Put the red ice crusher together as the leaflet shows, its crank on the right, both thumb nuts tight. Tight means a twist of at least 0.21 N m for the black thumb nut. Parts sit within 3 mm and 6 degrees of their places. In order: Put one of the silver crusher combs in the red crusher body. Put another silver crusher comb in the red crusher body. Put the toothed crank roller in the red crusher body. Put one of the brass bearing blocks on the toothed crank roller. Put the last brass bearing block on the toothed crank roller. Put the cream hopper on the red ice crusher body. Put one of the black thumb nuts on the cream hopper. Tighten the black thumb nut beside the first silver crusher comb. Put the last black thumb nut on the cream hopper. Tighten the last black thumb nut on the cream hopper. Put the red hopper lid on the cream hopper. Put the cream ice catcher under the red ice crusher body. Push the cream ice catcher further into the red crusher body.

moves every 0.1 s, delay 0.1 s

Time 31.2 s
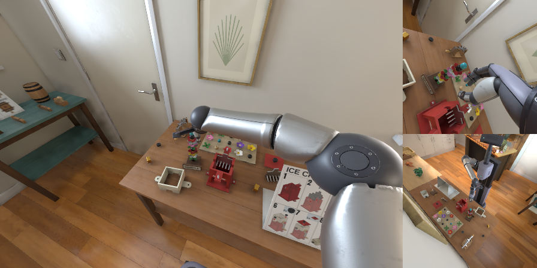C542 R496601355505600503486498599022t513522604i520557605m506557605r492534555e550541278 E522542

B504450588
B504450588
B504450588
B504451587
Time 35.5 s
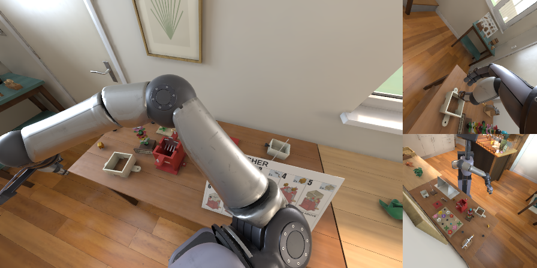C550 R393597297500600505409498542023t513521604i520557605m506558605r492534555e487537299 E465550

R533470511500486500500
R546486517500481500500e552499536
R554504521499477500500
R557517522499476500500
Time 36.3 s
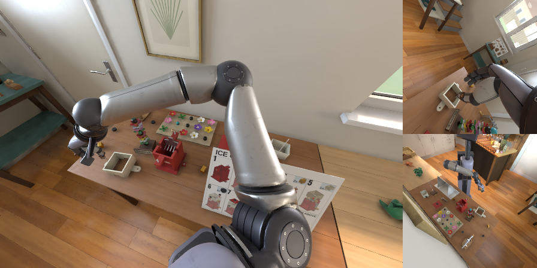C550 R422596308498600504400498500026t513520604i520558605m506559605r492534555e522543320 E465550

R558525521499475499500e557542517
R558524521499475499500
R558524521500475499500
R558524521500475499500
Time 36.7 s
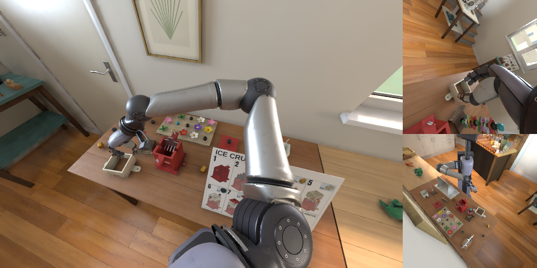C550 R441604316497600502404498473026t513520604i520558605m506559605r492534555e540556324 E465550

R557524521500475499500
R557525521499475499500
R557525522500474499500
R557525522500474499500
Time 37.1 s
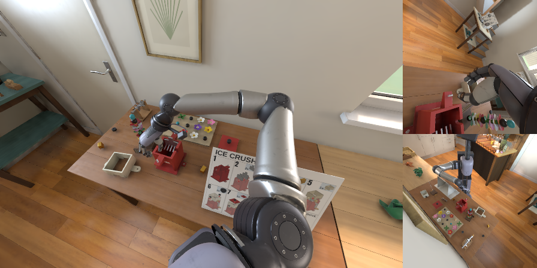C550 R460612323497600501415498447026t513520604i520558605m506559605r492534555e553565323 E465550

R557524522500475499500
R557524521500475498500e521517492
R557524522500475498500
R558524522500475498500
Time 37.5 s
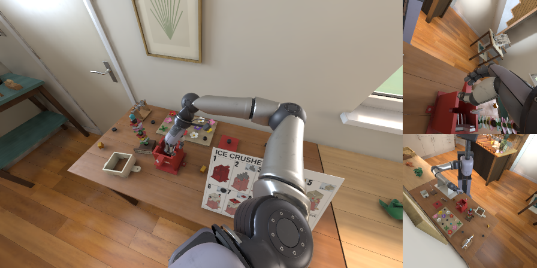C550 R479621330497600501434499425026t513520604i520558605m506559605r492534555e561570320 E465550

R558524522500475499500
R557524522500475499500
R557524522500475498500
R557524522501475498500
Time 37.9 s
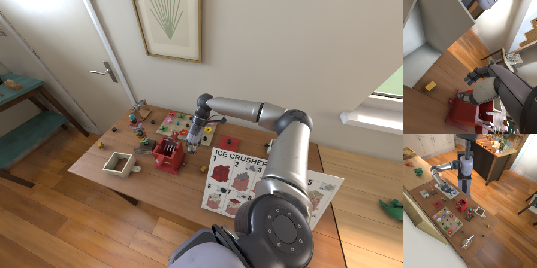C550 R498629338498600500457499410026t513520604i520558605m506559605r492534555e565573317 E465550

R557524522501475498500
R557524522501475499500
R556524521501475498500
R549521519501478498500
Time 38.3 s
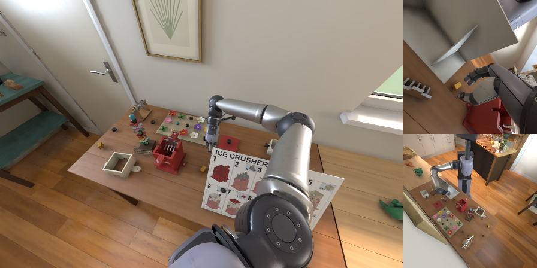C550 R517637345498600500484499401026t513520604i520558605m506559605r492534555e566574317 E465550

R540516515501482498500
R525509510
R512504504500494499500
hold
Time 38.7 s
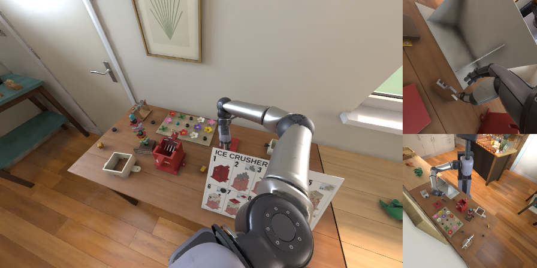C550 R529642350499600500503500400026t513520604i520558605m506559605r492534555e566575317 E465550

R500500500
hold
hold
hold
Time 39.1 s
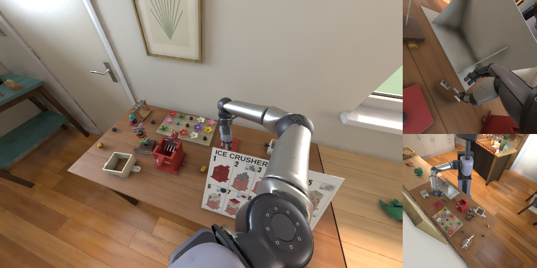C550 R530642350500600500504500400026t513520604i520558605m506559605r492534555e566575317 E465550

hold
hold
R498499499
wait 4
R498509499501500500500
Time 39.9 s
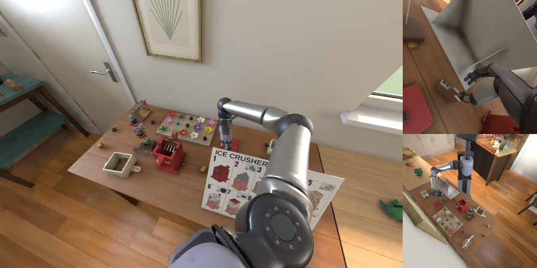C550 R530642350500600500504500400026t513520604i520558605m506559605r492534555e566575317 E465550

R497518499
R497525499
R498525499e493510504
R499522499e496510501
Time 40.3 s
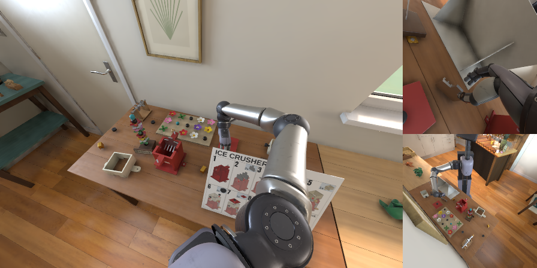C550 R529649350500600500504500400026t513520604i520558605m506559605r492534555e564577318 E465550

R499517499
hold
hold
hold
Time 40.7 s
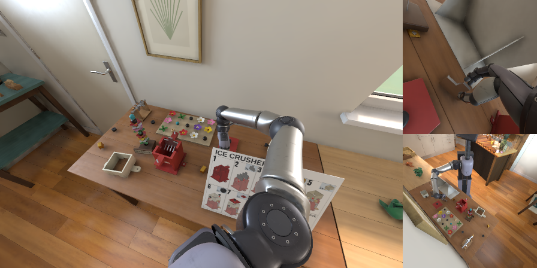C550 R529654350500600500504500400026t513520604i520558605m506559605r492534555e563579319 E465550

R500500499
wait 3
Rt500504500i500495500m500496500
Rt500505500m500495500
Rt500505500i500494500m500495500
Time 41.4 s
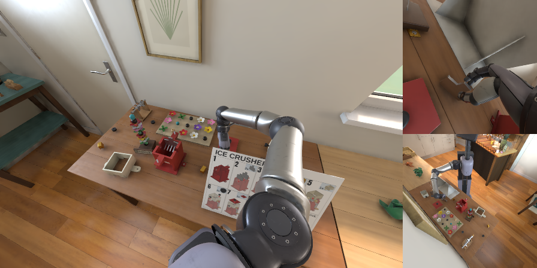C550 R529654350500600500504500400020t513522604i520555606m506556605r492534555e563579319 E465550

Rt500504500i500494500m500495500
Rt500504500i500494500m500495500
Rt500504500i500494500m500495500
Rt500504500i500494500m500494500
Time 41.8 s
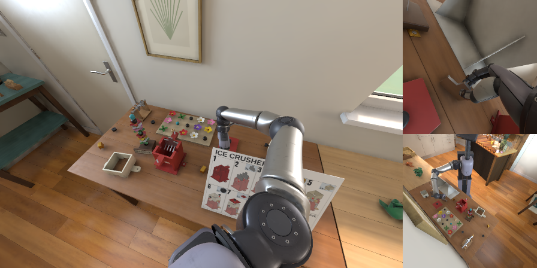C550 R529654350500600500504500400009t513527604i520549606m506550605r492534555e563579318 E465550

Rt500504500i500494500m500494500
Rt500504500i500494500m500494500
Rt500501500i500497499m500498500
Rt500507498i499495498m499498498
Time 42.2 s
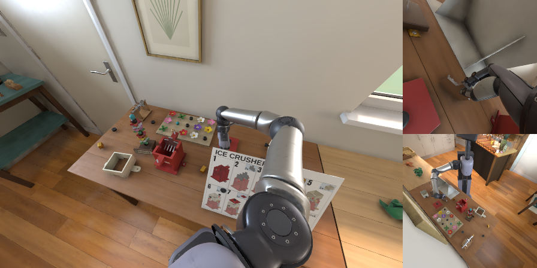C550 R529654350500600500504500400003t513528605i521544606m506545606r492534555e563579319 E465550

Rt501514495i498495497m499496497r500500498
R499498499t502518493i498495497m499494496
R499490499r500500497
R499482499t503518493i498493497m500492496
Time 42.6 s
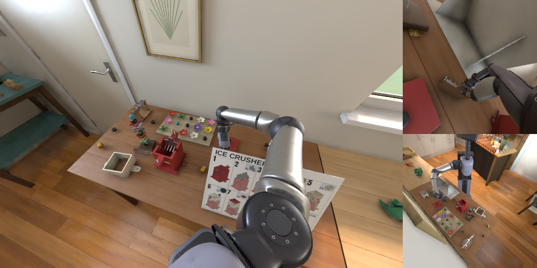C550 R529652350500600500504500400001t511530604i519542605m505545605r492534553e563579318 E465550

R500475499t503517494r500500498
R500474499r500500498
R500481499
R499489499t504518494i499495498r500500498
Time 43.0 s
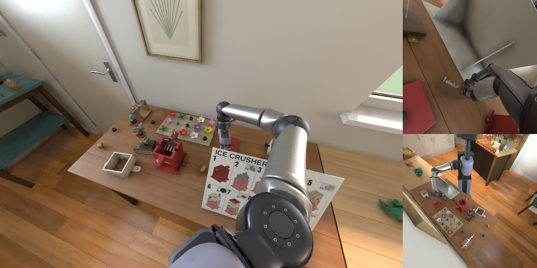C550 R529646350500600501504501400001t511529605i519541605m506544605r492534551e565577317 E465550

hold
Rr500501498
hold
hold
R499486499t505518493r500501498
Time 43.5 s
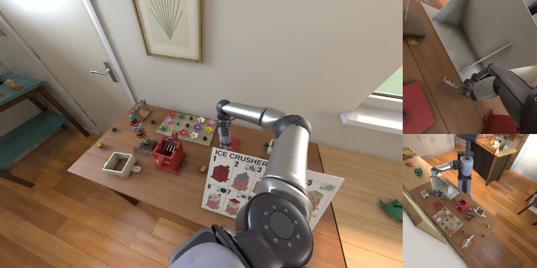C550 R529645350500600500504500400001t511529605i520541605m506544605r492535549e565576317 E465550

R499471499500501500500
R499452499500502500500
R498440499500504500500
R495432498500507500500
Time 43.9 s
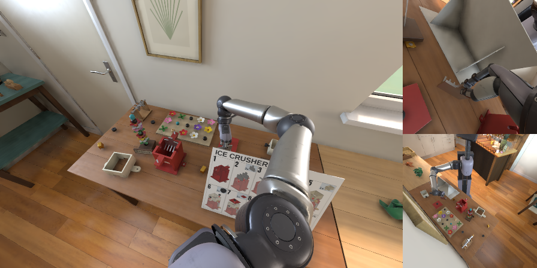C550 R529635350500600500503500400001t512530605i520541605m506544605r492536547e568573316 E465550

R492431497500512499500
R488440496500517499500
R485453496500521499500
R483469496500524499500
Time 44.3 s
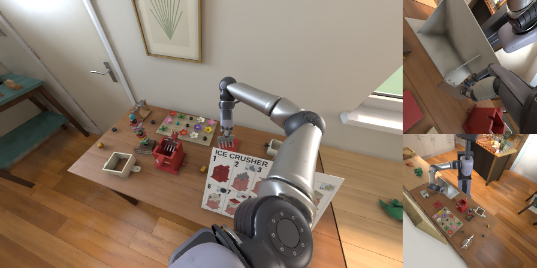C550 R526614349500600501489501401001t512530605i520542605m506544605r492536547e569569314 E465550

R483482496500525499500
R483492496500525499500
R483497496500525500500
R482499496500525500500t505519493r500501500
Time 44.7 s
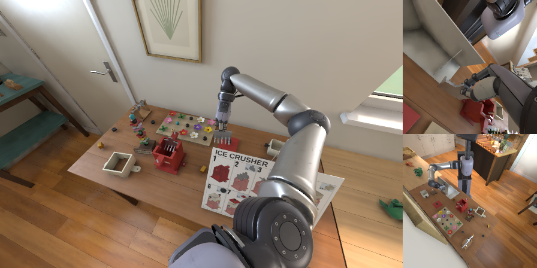C550 R521608348502600501462502408001t512530605i520542605m506544605r492536547e571569313 E465550

R482500497500525500500
R482501496500524499500
R483501496500524499500
R483501496500525500500
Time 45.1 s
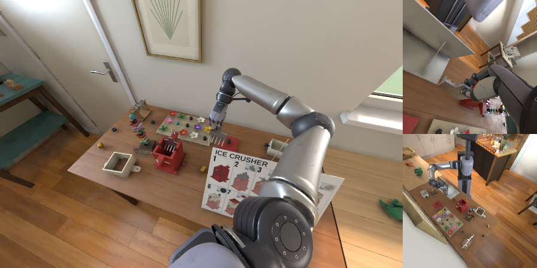C550 R515609347503600500438502422001t512530605i520542605m506544605r492536547e573569311 E465550

R483500496500525500500
R483500496499525500500
R483500496499525500500
R483500497499525500500
